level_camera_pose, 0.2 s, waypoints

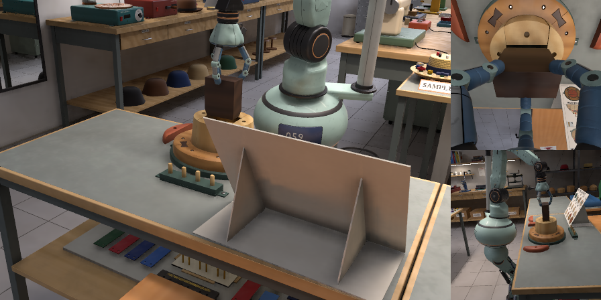R 8 336 1326, -2 100 -2, 51 -1 -86, 67, tips 0 -41 146, 36 23 146, -35 20 149. Base. Camera 591, 1 39 92, 100 -2 0
R502584582498600498551499414067t500500500i500500500m500500500 B500500500

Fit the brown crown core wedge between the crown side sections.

R502585582498600498551500414052t500504499i493500499m514492497
